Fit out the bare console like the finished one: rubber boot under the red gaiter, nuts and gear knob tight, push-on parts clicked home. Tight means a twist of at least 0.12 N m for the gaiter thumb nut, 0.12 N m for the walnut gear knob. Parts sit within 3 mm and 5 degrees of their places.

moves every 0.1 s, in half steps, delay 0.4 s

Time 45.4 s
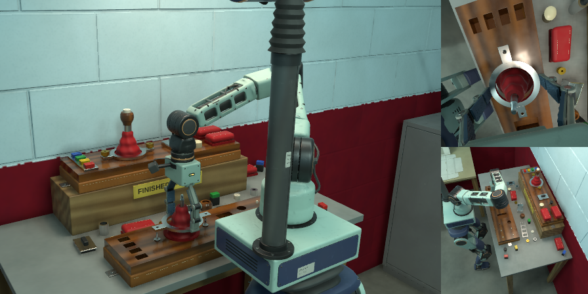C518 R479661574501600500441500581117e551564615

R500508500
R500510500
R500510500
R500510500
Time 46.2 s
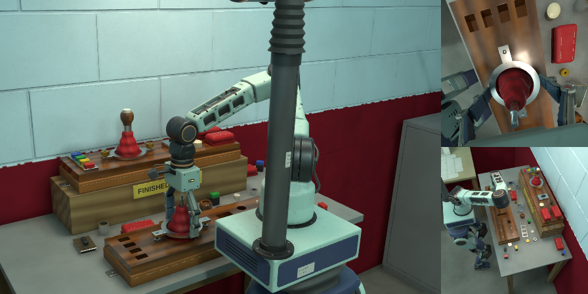C518 R479665573501600500441500581117e549566616

R500506500
R500506500
R500500500
hold
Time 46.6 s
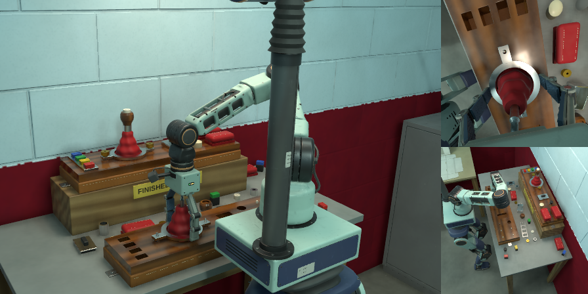C518 R479668573501600500441500581117e549567616

hold
hold
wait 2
R500500500500500500510
R500500500500500500509
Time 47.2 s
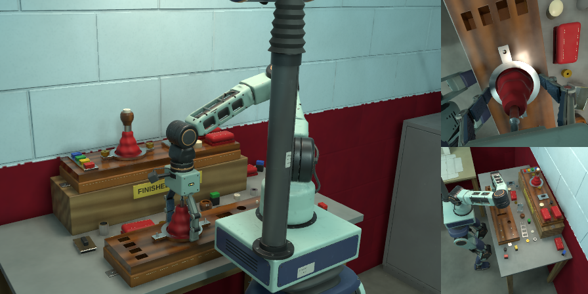C518 R479668573501600500441500581117e548567616

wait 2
R500490500
R500470500
R499448504
R498428512500498500500e525472486
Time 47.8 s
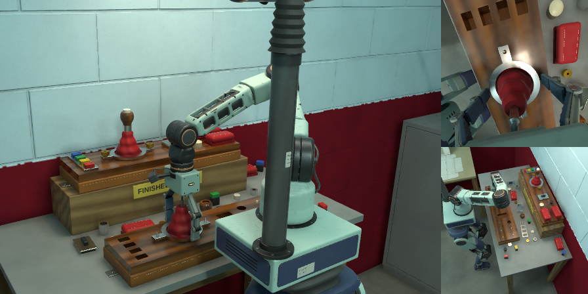C518 R479668573501600500441500581126e548567616

R496428522500496500497e530478488
R498442535500494500500e529486490
R500464547500492500485e530498494
R503486556500490500500e530510500
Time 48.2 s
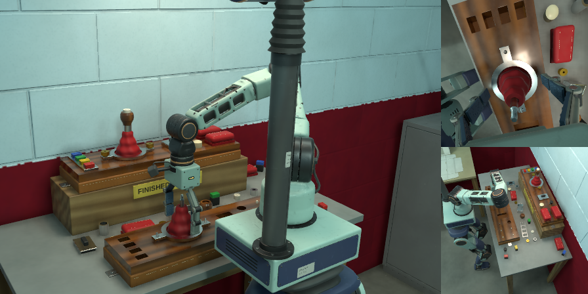C518 R479661574500600500441500581126e551563615

R504506559500488500471e524520505
R503516556500486500500e518520504
R499522549501488498465e508522507
R490524543502488501500e497524509
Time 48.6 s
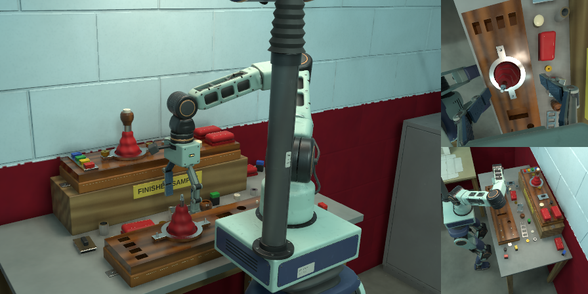C518 R478649581500600500437500578118e558560613

R479528539502486501471e485524512
R467530537502486501500e474524514
R455534536500486500479e458530516
R439540537500484500500e442534517
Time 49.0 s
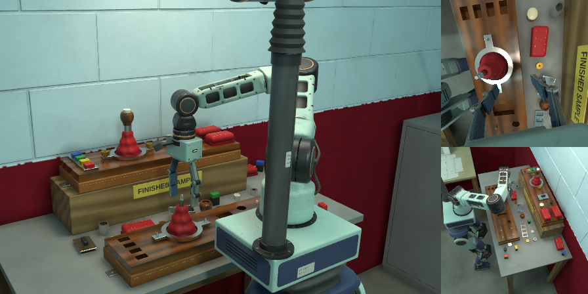C518 R479651593501600500430501572078e562565614

R439546539502486501500e443536515
R452546538502490501500e457536512
R472538530502492501500
R488526515
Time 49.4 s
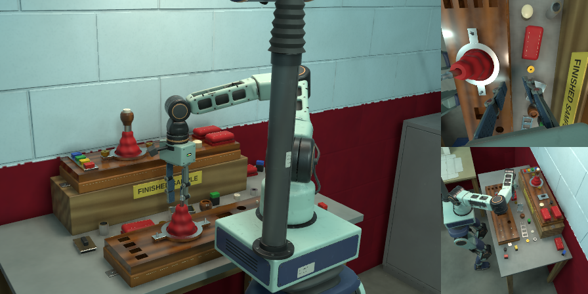C518 R472658601501600500423501564041e556571617

R496514505
hold
hold
hold
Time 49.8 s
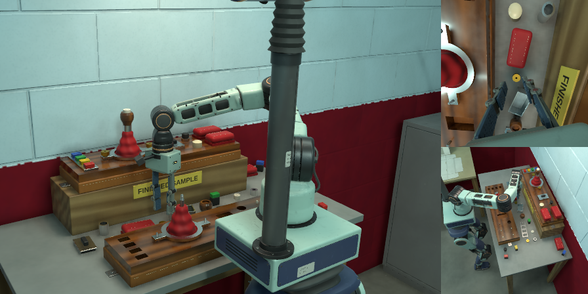C518 R462667609501600500417501556041e546578620

R500500500
hold
hold
R501514498
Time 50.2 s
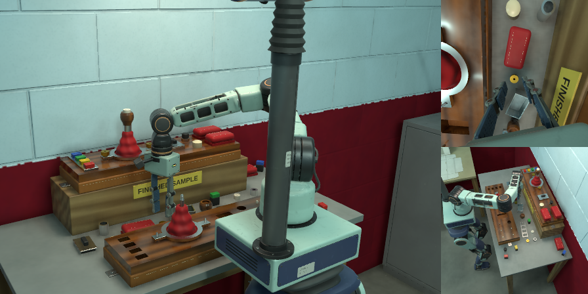C518 R461669610501600500417500556041e545579620

R501530498
R500540500e494526504
R499542502
R500532500
R500520500
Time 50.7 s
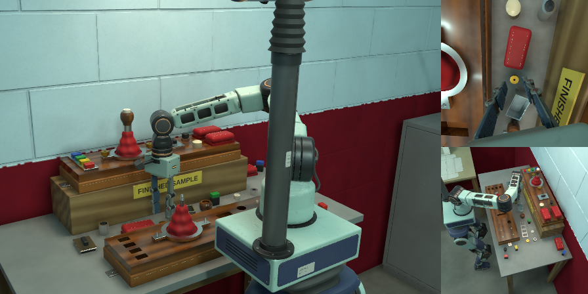C518 R461671609501600500417500556041e545579620

hold
hold
R500500500500500500475
hold
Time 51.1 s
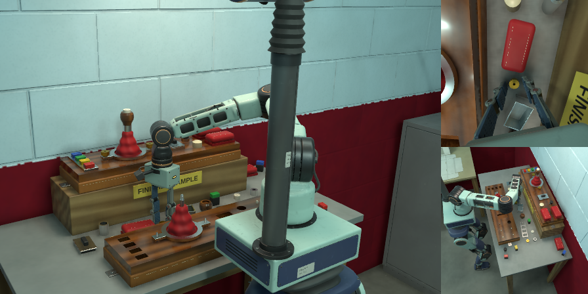C518 R461679610501600500417500556041e544584621

hold
hold
hold
hold
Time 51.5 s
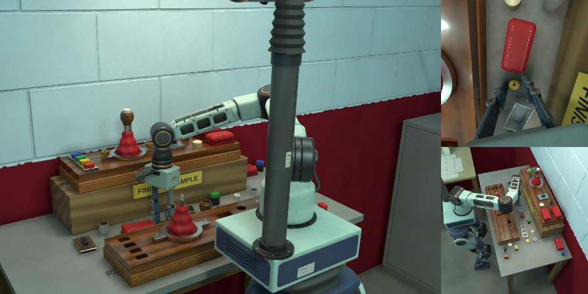C518 R461680610501600500417500556034e544584621

hold
hold
R501480498500498500500
R501460492500494500500
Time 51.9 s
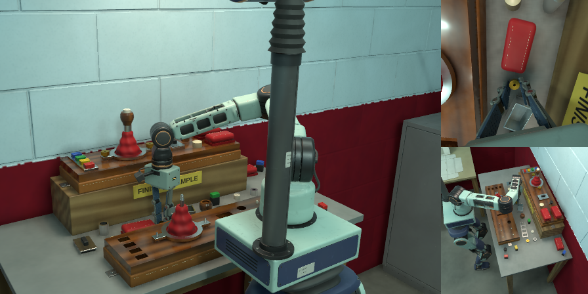C518 R461680610501600500417500556025e544585621

R503444475500482500500e506476496
R503440458500466500500
R502446443500446500500
R501456434500428500500e493480495
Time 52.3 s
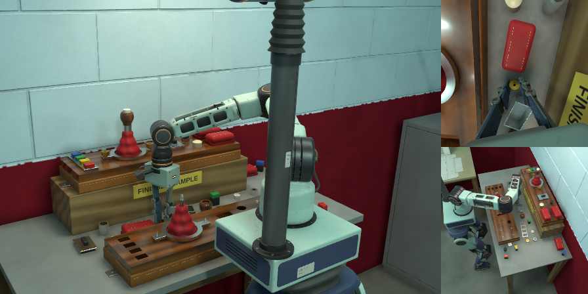C518 R461677609501600501417500555025e544583621

R502466432498418499500e488494498
R503472435498412499500e485500499
R502478437500412500500e483502500
R504482437500412500500e479500499
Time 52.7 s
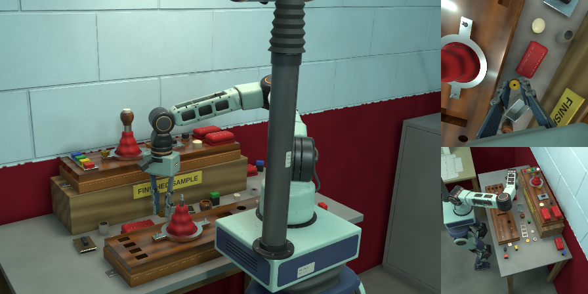C518 R462665599500600501403500526025e545577619

R502482437500412500500e475504499
R503482435498412499500e471504498
R503484435498418499500e467504496
R503488435500426500500e465508498
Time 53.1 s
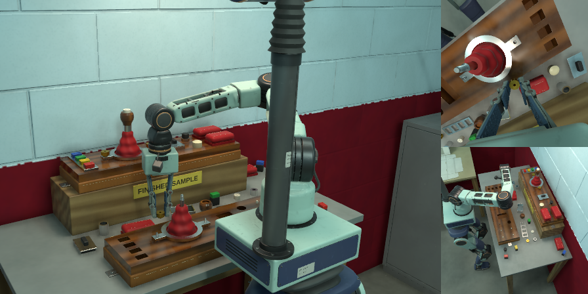C518 R462659585500600501408500461025e542576619

R503492441500440500500
R502498449498456499500
R500506470498476499500
R500512489500492500500
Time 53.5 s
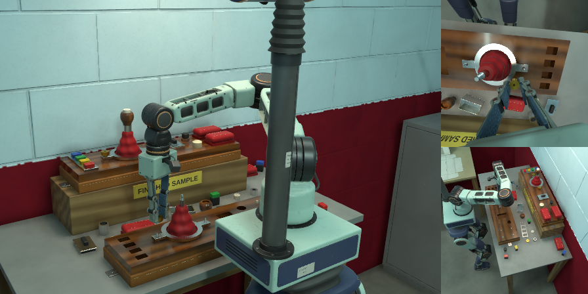C518 R463656571500600501449501414025e536576619

R501510498
hold
hold
hold
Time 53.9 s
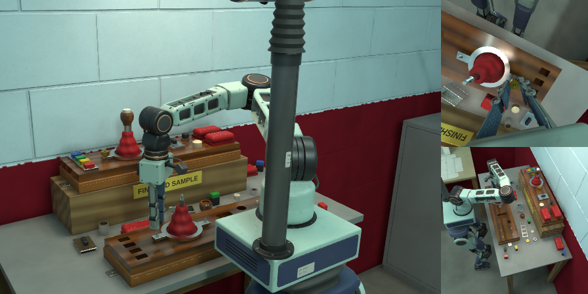C518 R463656562500600501475501403025e529577618

hold
R500504500
R499506502
R499510502
R500514500
R500518500e499516504
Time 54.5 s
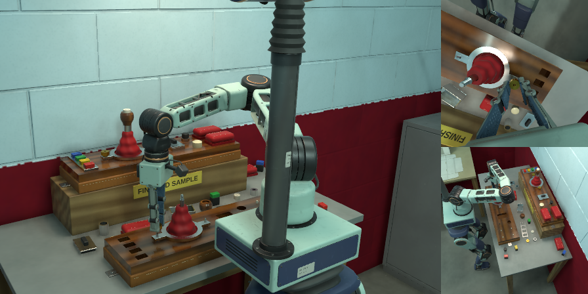C518 R463657562500600501475501403025e529577618

R500518500
R500512500
hold
hold
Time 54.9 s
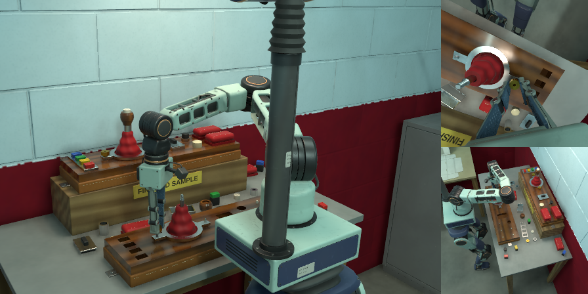C518 R463659562500600501475501403025e529578618

R500502500500530500504
R500500500500564500500e501490498
R500500500500590500500
R500500500500606500500e500480496
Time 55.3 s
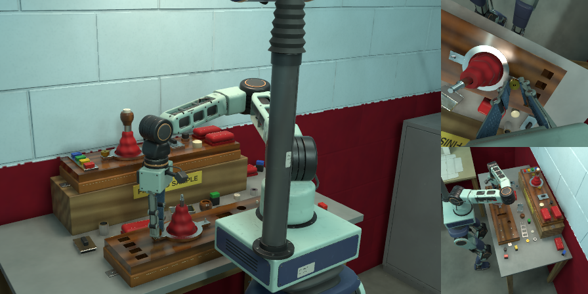C518 R463661562500600501475501403025e528580619

R500500500500612500500
R500500500498614499500e501482496
R500500500500614500500
R500500500500614500500e500478494
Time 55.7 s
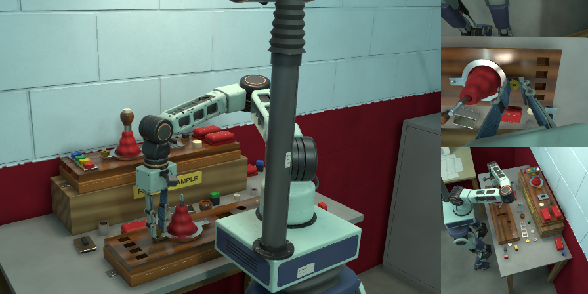C518 R463661562500600501430501428025e528578618

R500500500500614500500
R500500500500614500500e500476494
R500500500500612500500
R500500500500614500500e499474491
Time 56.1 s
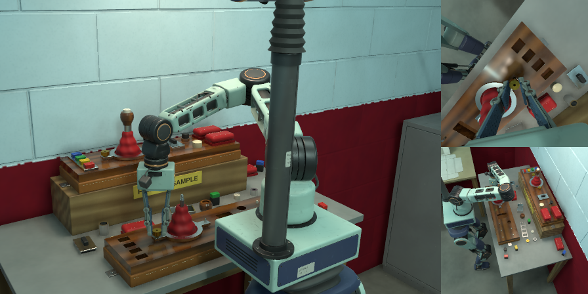C518 R463661562500600501400500506025e528573617

R501500498500614500500
R501500498500614500500e498472489
R501500498500612500500
R501500498498614499500e499472487
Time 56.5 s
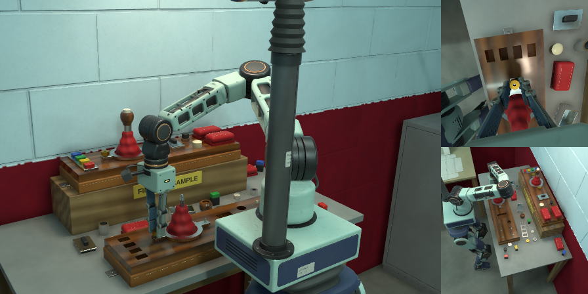C518 R463661562500600501439500580025e528567615

R501502498498614499500
R501502498500612500500e495470483
R501502498500614500500
R501502498500614500500e496468482
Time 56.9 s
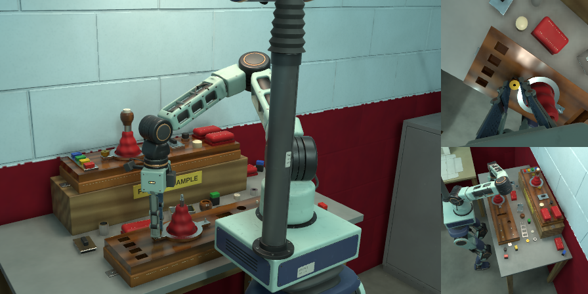C518 R463661562500600501521499598025e527561612

R501502496500616500500
R501502496498612499500e494466476
R501502496498614499500e493466474
R501502496500610500500e491466473
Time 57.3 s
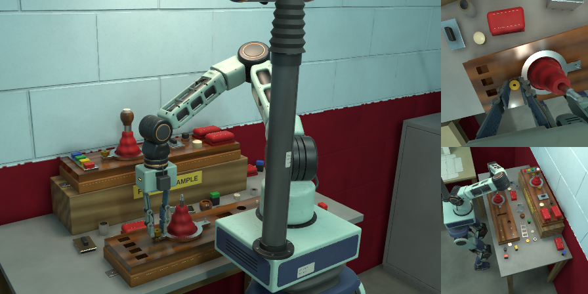C518 R463661562500600501588499548025e527553608

R501502496500594500500e487456461
R501504496498574499500e481438437
R505506493499568497500e467414398
R505506493501568498500e451406362
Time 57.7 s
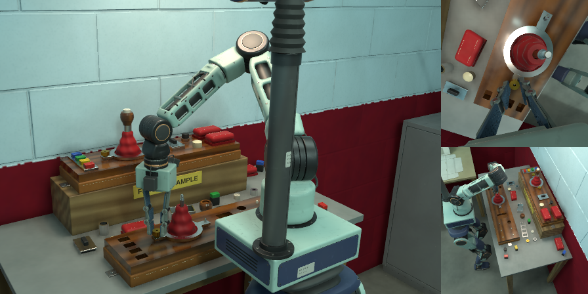C518 R463661562500600501593500464025e525546603

R507506494501568496500e447422355
R507506494501568496500e450446364
R507504494501566498500e458466382
R507504494501566498500e462480396
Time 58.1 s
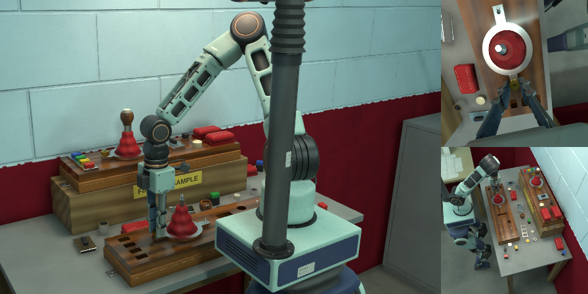C518 R463661562500600500558500419025e521532588

R508506495501564496500e466490408
R508506495501562496500e465496415
R508506495501556496500e466500424
R508506495501548496500e472504432
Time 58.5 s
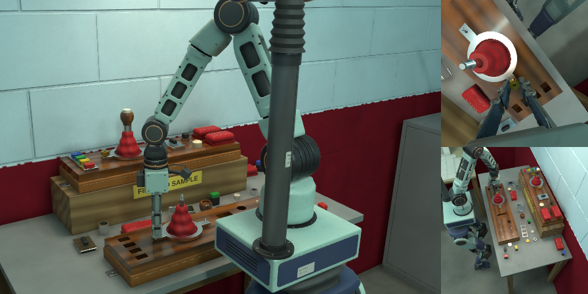C518 R462661563499600500510500401024e512519560

R507504494501532496500e479506452
hold
hold
R500500500500500500500
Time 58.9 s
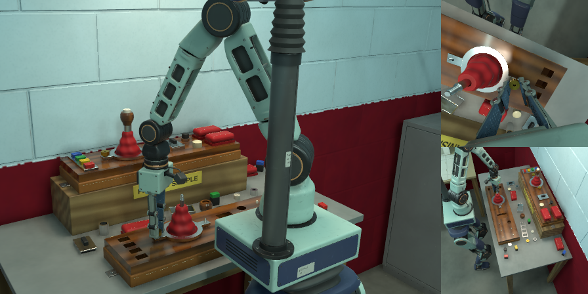C518 R462661563499600500466500406024e506517543

hold
hold
hold
hold
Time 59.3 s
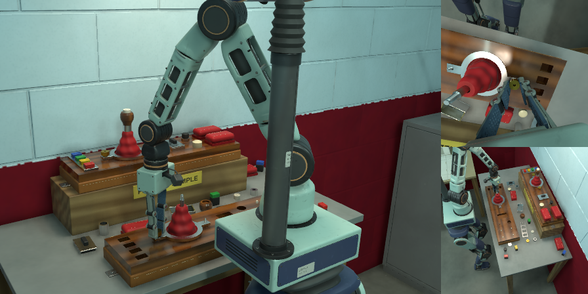C518 R462661563499600501456500410024e504518537

R500500500500500500510
R500500500500500500509
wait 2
R503502499499482497500
R506504496499452497500e493504491
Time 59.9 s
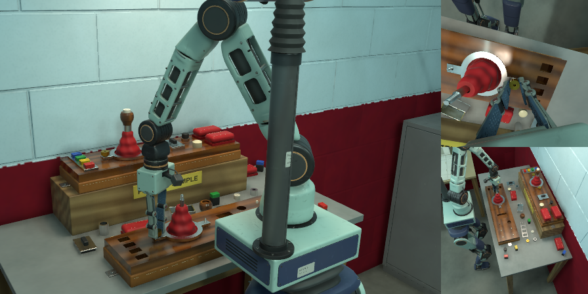C518 R462661563499600501456500410024e503518537

R506504496501424498500
R503502497500400500500
R500500500498390499500
R500500500498388499500
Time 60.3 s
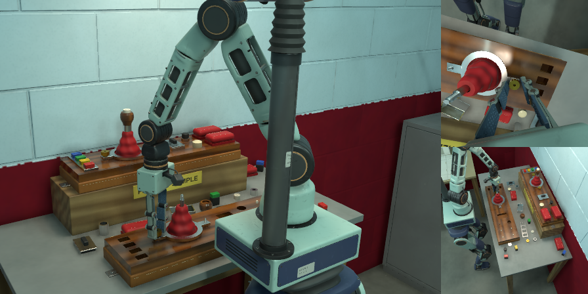C518 R462661562500600500461500408033e503518537

R500500500497388501500
R500500500497386501500
R500500500498386499500
R501500498500388500500
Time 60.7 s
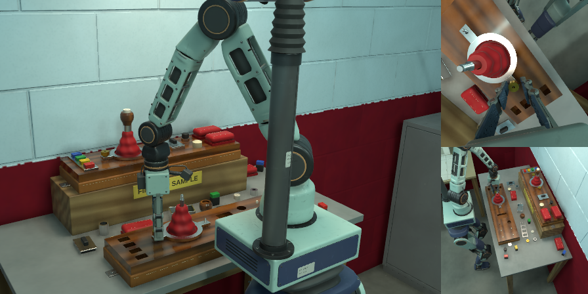C518 R463662562501600501529500404033e504518539

R500500500497388501500
R500500500497386501500
R500500500498386499500
R500500500500386500500
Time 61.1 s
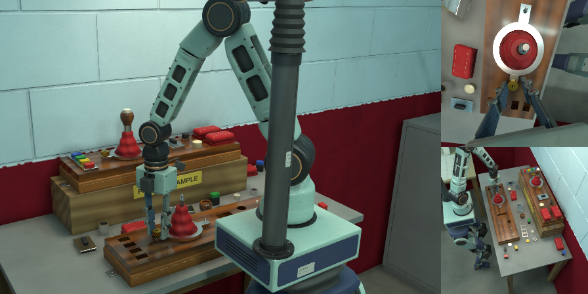C518 R463662562501600500591500460033e506518545

R500500500499386502500
R500500500497386501500
R500500500498388499500
R497500501500388500500
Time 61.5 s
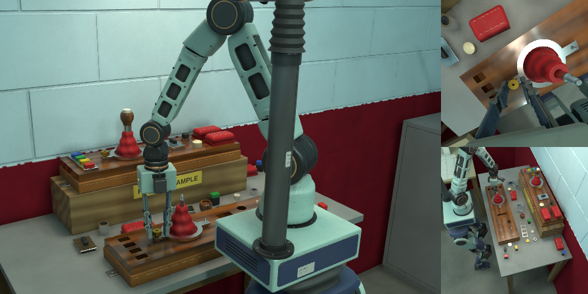C518 R463662562501600500590499543033e508518551

R498498499500388500500
R500498500498386499500
R500500500497388501500
R500500500499386502500
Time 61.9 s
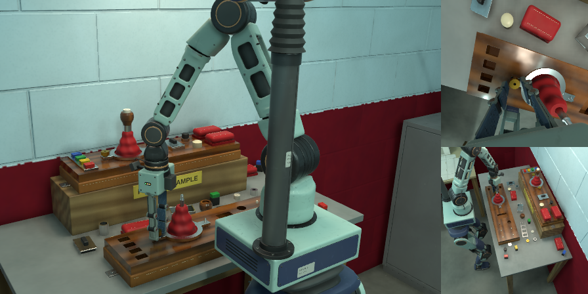C518 R463662562500600500526500597033e510518557

R500500500500386500500
R500500500500388500500
R499500502499388502500
R500500500499386502500
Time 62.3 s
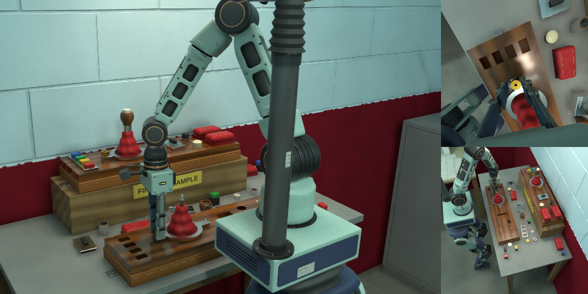C518 R463662562500600500444500583033e513520564

R500500500500386500500
R500500500500388500500e515526550
R500500500500386500500
R499500502500386500500
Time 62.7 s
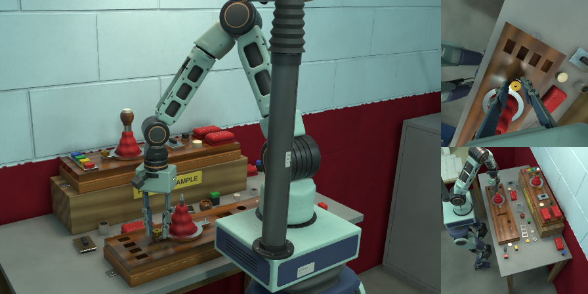C518 R463662562500600501401500512033e515522572

R500500500500402500500
R500500500500432500500
R500500500500460500487
R500500500500484500500
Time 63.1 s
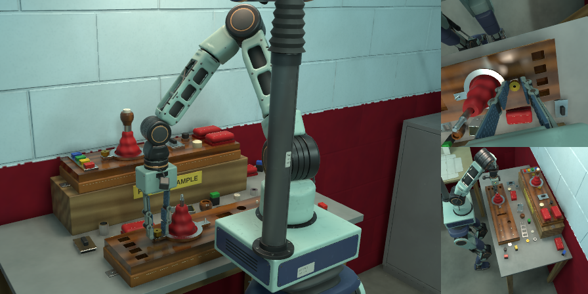C518 R463662562500600501427501432033e519528582

hold
R499500497498500499500
hold
R499500497500502500494
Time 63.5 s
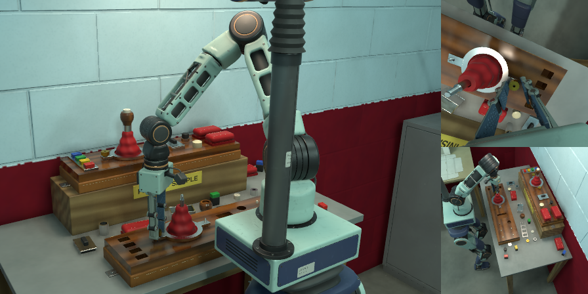C518 R463662562500600501474501404032e521532588

R500500496499518502500
R500500496499546502500
R500500496500576500500
R500500496498600499500
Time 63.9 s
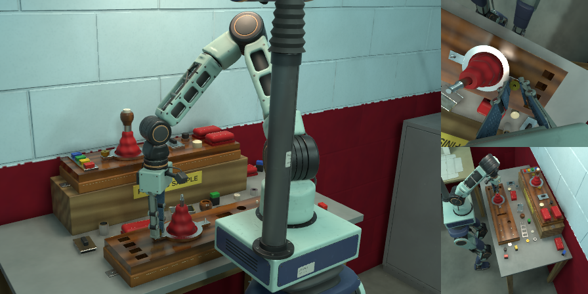C518 R463662562501600501476501403025e521532589

R501502496498612499500
R501502496500616500500
R501502496501616498500
R501502496501616498500
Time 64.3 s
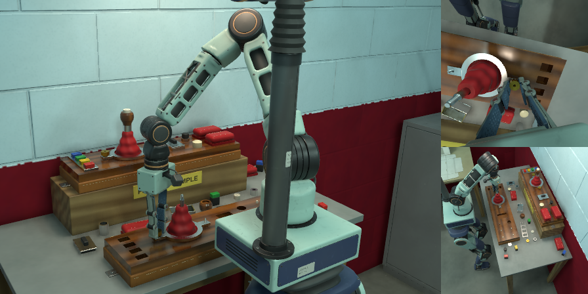C518 R463662562500600501446501416024e520529585

R503502497501616498500
R503502497499616497500
R503502497499616497500
R506504496501618498500
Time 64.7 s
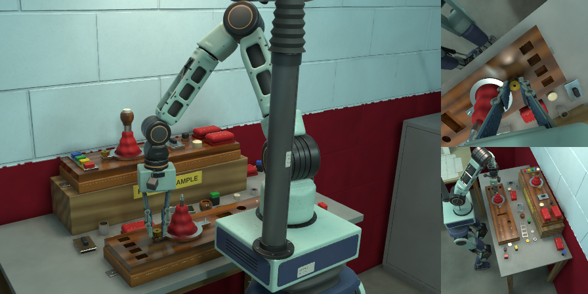C518 R463661562500600501401500484024e517524575

R506504496501618498500
R506504496499616497500
R506504496499618497500
R506504496499616497500
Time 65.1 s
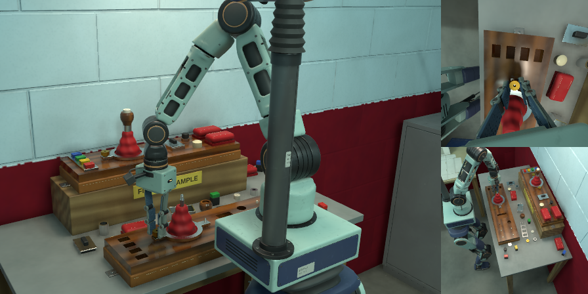C518 R462661562500600500423500564024e514520566

R507504494499616497500e489498477
R507504494499616497500e489498477
R507504494499616497500e486498474
R507504494499616497500e486498474
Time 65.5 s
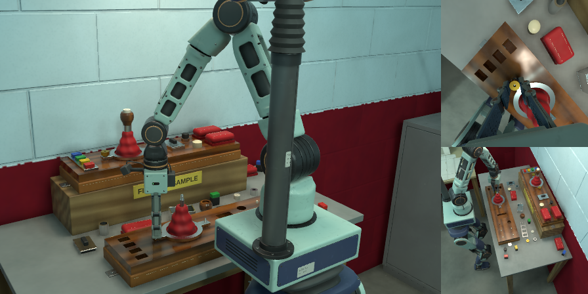C518 R462661563499600501499499600024e511519558

R507506492499616497500e486500474
R507506492501616498500e486500474
R507506492501616498500e486502474
R507506494499618497500
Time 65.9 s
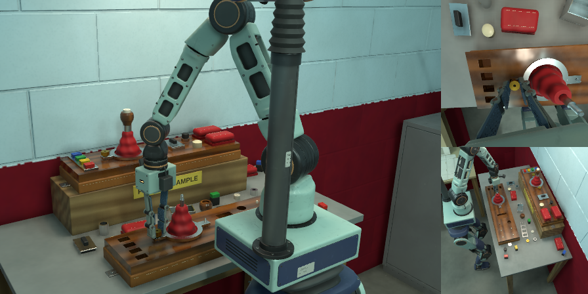C518 R462661563499600501575500566024e509518553

R505506493499616497500
R505506493499616497500
R505506493499616497500
R505506493501616498500
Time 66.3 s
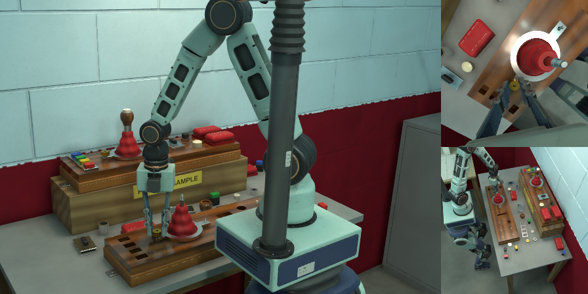C518 R462661563499600501599501486024e507517547

R505506493501618498500
R504506495501618498500
R504506495500600500500
R504506495500574500500e486508469
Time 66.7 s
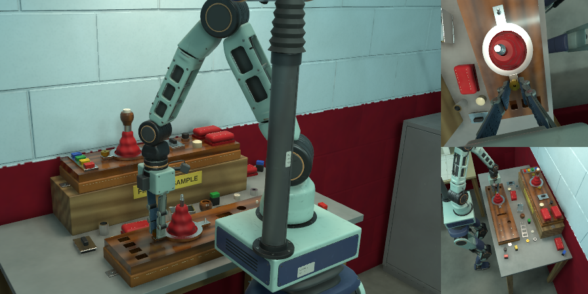C518 R462661563500600501554501416024e505518541

R504506495501546498500
hold
R504506495499506497500
hold
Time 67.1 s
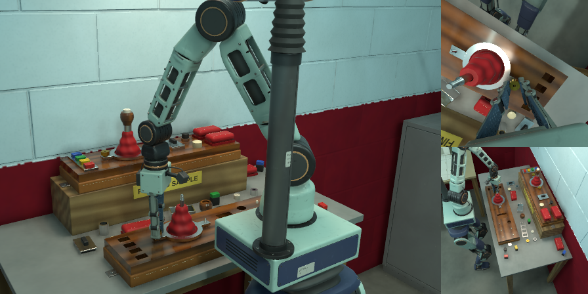C518 R462661562500600501476501403024e502518535

hold
R500500500500500500500
hold
hold
